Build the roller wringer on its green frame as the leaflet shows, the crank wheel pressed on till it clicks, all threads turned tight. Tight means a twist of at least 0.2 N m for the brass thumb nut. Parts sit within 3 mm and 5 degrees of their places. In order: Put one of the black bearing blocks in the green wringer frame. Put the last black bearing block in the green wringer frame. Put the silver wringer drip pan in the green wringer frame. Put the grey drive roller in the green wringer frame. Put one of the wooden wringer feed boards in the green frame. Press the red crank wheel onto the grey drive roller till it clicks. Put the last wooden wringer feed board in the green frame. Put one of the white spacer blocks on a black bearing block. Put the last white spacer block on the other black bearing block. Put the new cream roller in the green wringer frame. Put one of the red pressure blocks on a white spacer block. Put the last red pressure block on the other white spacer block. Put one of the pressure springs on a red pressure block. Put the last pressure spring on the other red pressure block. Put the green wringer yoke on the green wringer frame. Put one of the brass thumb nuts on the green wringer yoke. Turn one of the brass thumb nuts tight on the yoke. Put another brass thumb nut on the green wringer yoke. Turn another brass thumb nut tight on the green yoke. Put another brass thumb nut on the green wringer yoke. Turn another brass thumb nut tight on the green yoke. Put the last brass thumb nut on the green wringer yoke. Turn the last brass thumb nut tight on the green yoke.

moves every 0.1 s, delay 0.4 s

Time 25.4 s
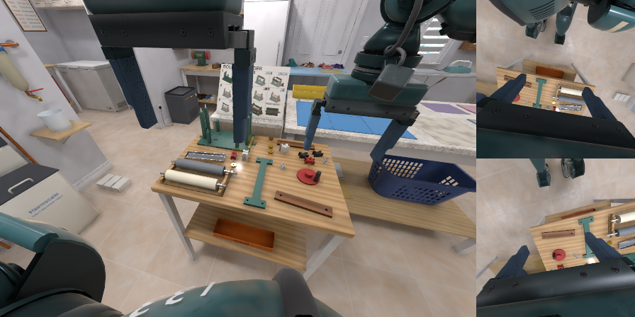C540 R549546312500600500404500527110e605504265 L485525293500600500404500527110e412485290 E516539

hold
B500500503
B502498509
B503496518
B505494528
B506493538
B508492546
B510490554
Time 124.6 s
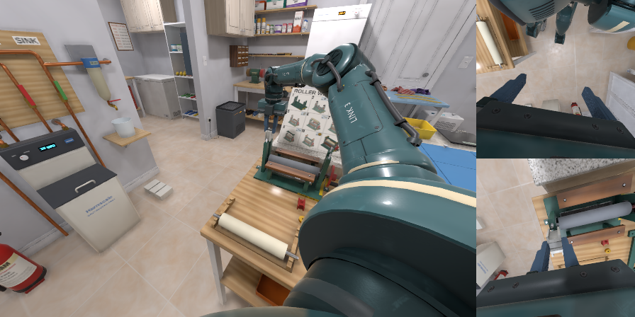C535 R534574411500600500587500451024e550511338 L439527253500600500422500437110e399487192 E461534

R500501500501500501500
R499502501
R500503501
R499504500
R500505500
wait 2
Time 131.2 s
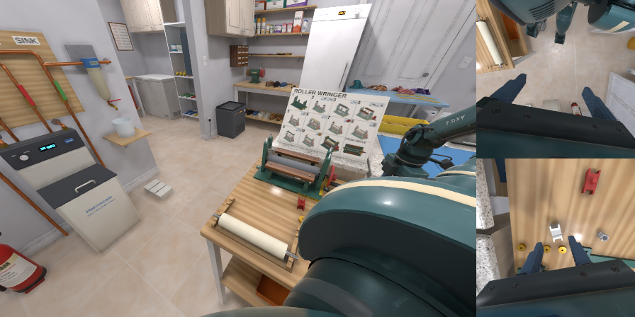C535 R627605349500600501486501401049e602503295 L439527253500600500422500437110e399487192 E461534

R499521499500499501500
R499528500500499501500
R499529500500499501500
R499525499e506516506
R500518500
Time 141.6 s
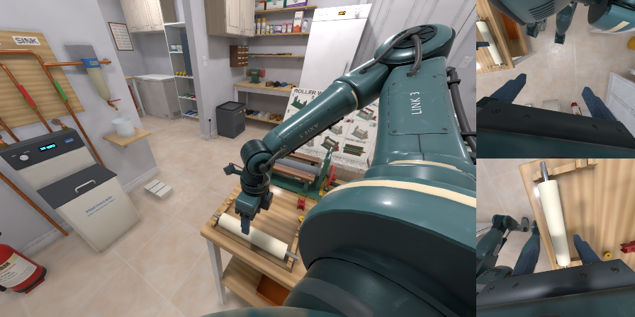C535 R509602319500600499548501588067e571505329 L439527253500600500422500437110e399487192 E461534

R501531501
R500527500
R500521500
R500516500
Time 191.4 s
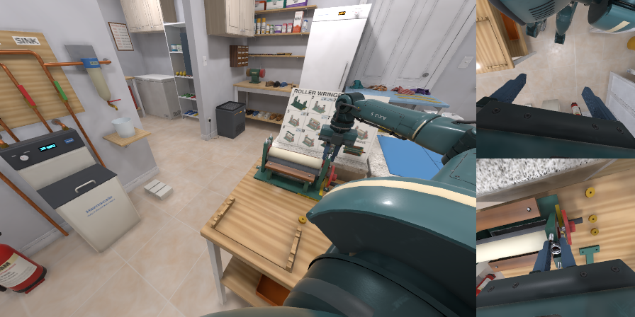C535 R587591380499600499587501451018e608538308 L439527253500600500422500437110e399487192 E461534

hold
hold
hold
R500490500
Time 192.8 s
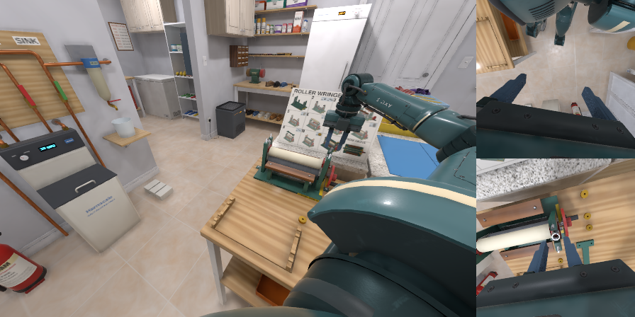C535 R588576380499600500588501452031e607538309 L439527253500600500422500437110e399487192 E461534

B507505500
B517512500
B524516500
B521515500
B511508500
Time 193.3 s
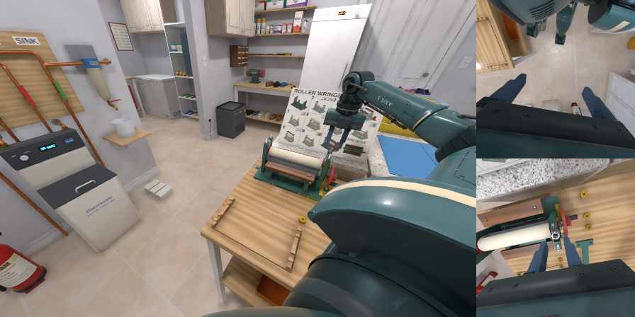C535 R587576380499600500588501452031e605538310 L439527253500600500422500437110e398487192 E461534

hold
hold
hold
hold
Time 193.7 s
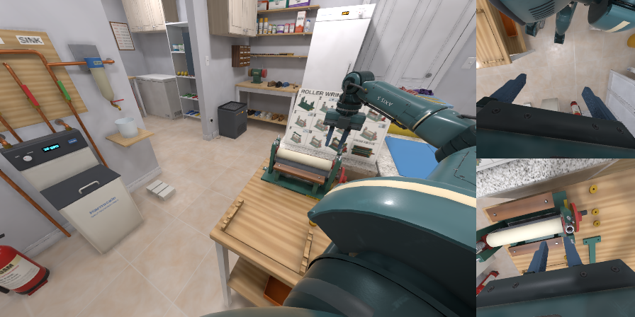C535 R588576380499600499588500452031e607538309 L439528253500600499422500437110e399487192 E461534

hold
hold
L500499500
R500495500e500495500 L500495500e500495500
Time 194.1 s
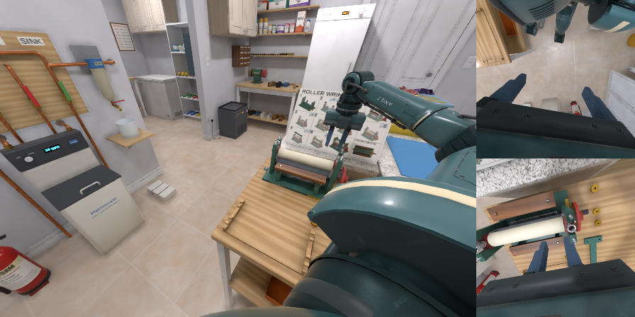C535 R587576380499600499588501452031e606538309 L439527253500600500422500437110e399487192 E461534

R500487500e500487500 L500488500e500487500
R500482500e500481500 L500482500e500481500
R500483500e500482500 L500484500e500483500
R500490500e500489500 L500490500e500489500
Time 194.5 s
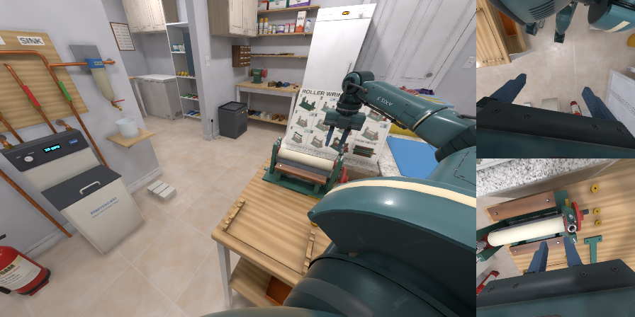C535 R587576380499600499588501452031e606538309 L439527253500600500422500437110e399486192 E461534

R500497500
hold
hold
hold
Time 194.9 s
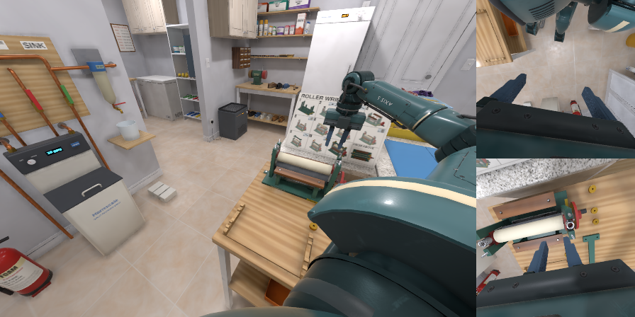C535 R587576380499600499588501452031e606538309 L439527253500600500422500437110e399486192 E461534

R500494492500500500523
R500491483
R501502470
R501517459
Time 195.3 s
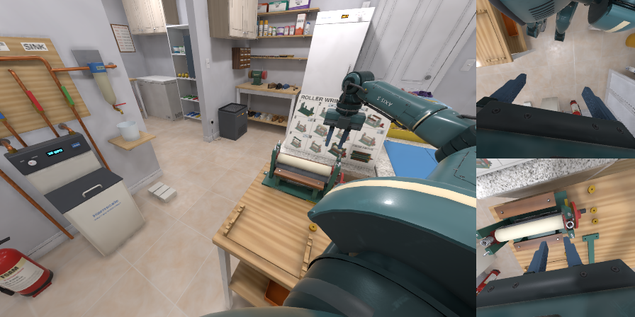C535 R587576380499600499588501452031e606538309 L439528253500600500422500437110e399487192 E461534

R502525453
R501526452
R501526452e512496452
R501526452e509499453
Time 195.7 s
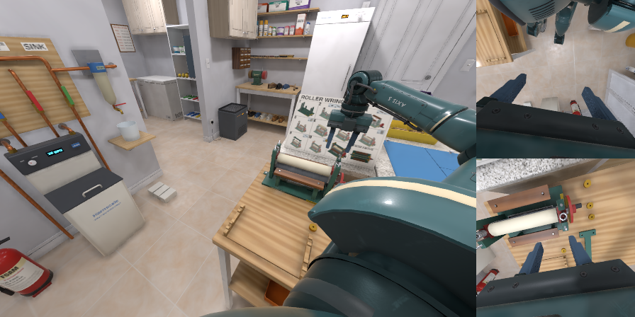C535 R588577368499600500587500452054e612535298 L439528253500600500422500437110e399487192 E461534

R501525453500501500500e506500454
R501525453e503499454
R501526452e500499453
R501524455e497501458
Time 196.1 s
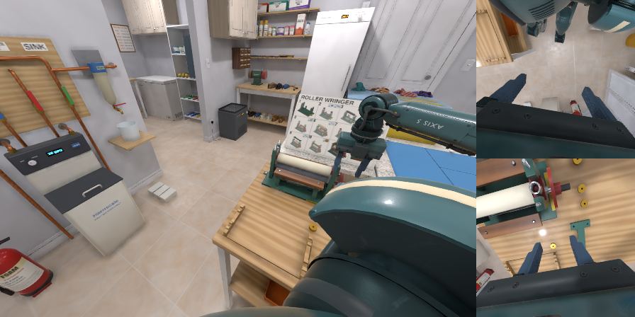C535 R588589348499600500587501451054e617533279 L439528253500600500422500437110e399487192 E461534

R500516470e497500472
R500508485
R500504493
R500503493
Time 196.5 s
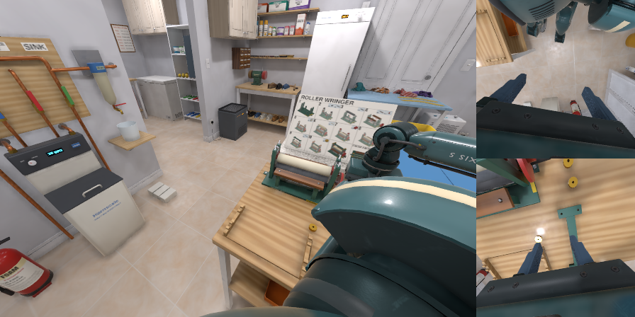C535 R589599328499600500587501450054e617533260 L439528253500600500422500437110e399487192 E461534

R500503493
R501504493
R501504494
R500504494
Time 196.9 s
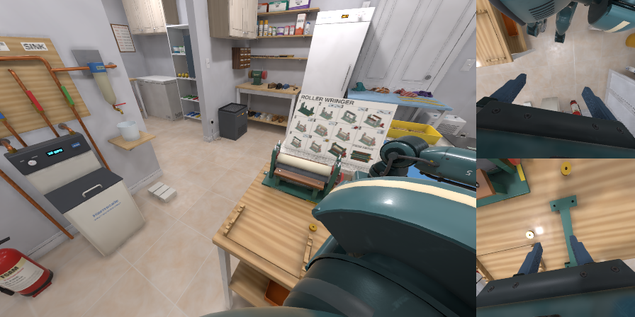C535 R588602323499600500587501450054e617533255 L439527253500600500422500437110e399487192 E461534

R500503493
R500503493
R500503493e496479498
R499504493500499501500e489446510
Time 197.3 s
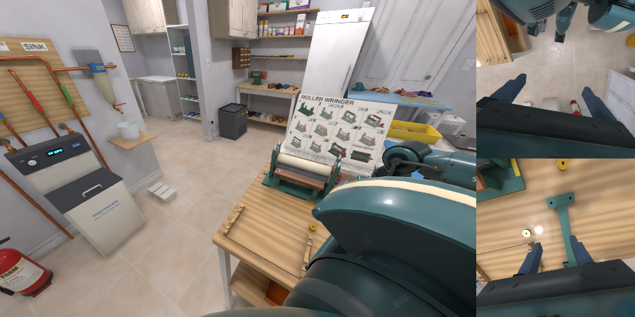C535 R589604320499600500587501450054e616532252 L439527253500600500422500437110e399487192 E461534

R499504493e480425523
R499504494e472423534
R498505493500500501500e465430543
R499505492e459440551
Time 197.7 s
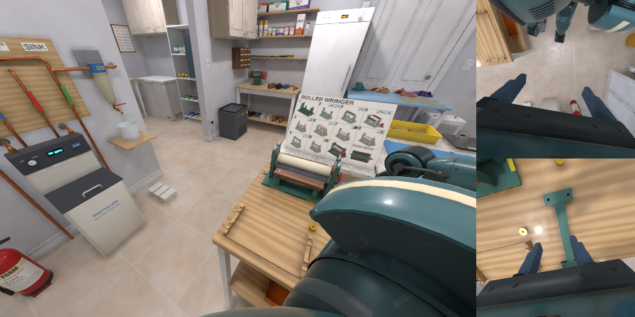C535 R588605317499600500587501451054e614522252 L439527253500600500422500437110e399487192 E461534

R500505491e459454550
R500505491500500500500e465470543
R501505491e474483532
R502504491e484492519
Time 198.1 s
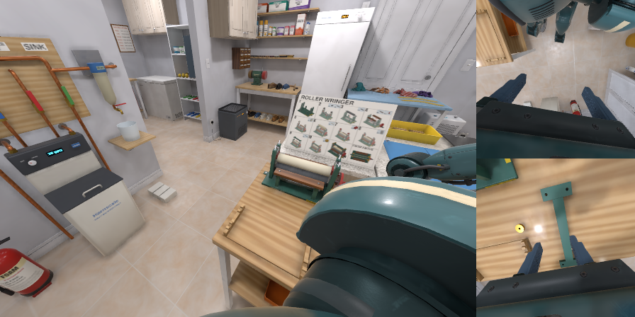C535 R588607314498600500587502451054e600493270 L439528253500600500422500437110e399487192 E461534

R501504491e493497509
R500504491e497499505
R500505491e499500505
R500509491e500503511
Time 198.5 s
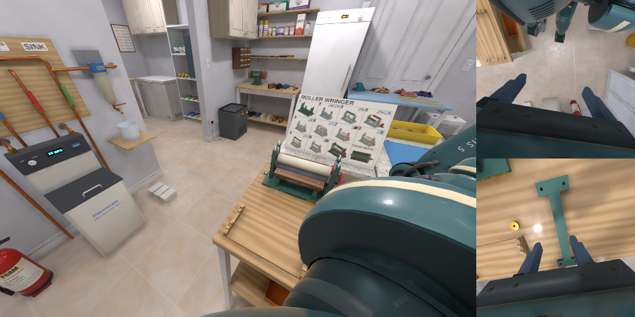C535 R589609311498600500587501450054e588484284 L439528253500600500422500437110e399487192 E461534

R500513490e499506520
R500511493e499505517
R500505497e500503507
Re500500501
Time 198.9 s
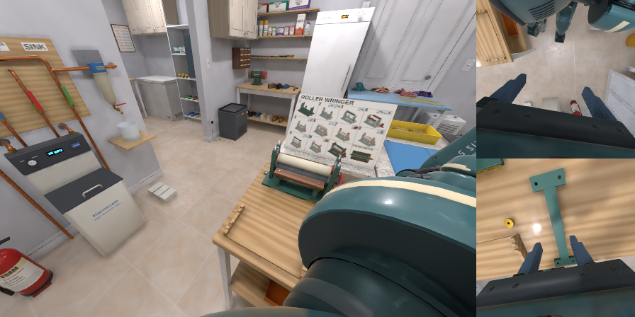C535 R589612307498600500587501450054e587484287 L439527253500600500422500437110e399487192 E461534

hold
hold
R500509501
R501520501
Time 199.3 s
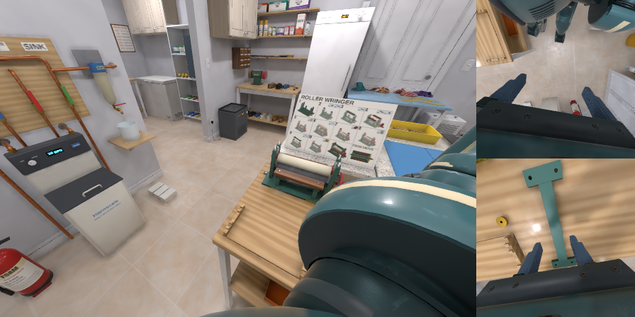C535 R589615305498600500587501450054e587486291 L439528253500600500422500437110e399487192 E461534

R500529501
R500532501500501499500
R500531499
R501527499
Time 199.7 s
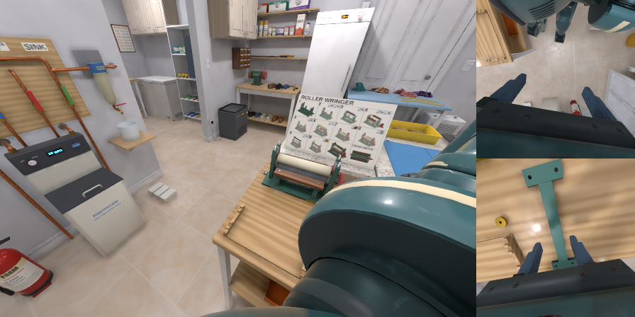C535 R589619306499600500587501450054e587489299 L439528253500600500422500437110e399487192 E461534

R500522500501500500500
R500516500e499519515
R500509500e499511508
Re500503503
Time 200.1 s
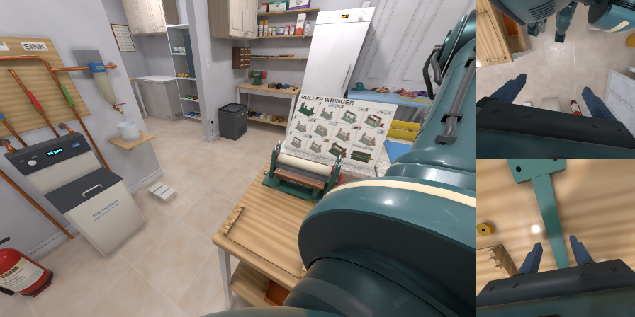C535 R589631305500600500586500450054e584502318 L439528253500600500422500437110e399487192 E461534

hold
R500500500500500500467
hold
hold
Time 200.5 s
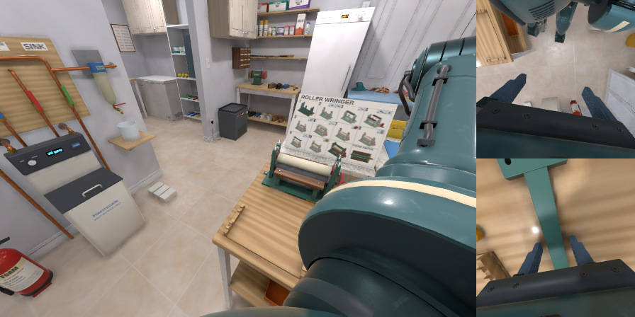C535 R589636306500600500586500450054e584508322 L439527253500600500422500437110e399487192 E461534

hold
hold
hold
hold
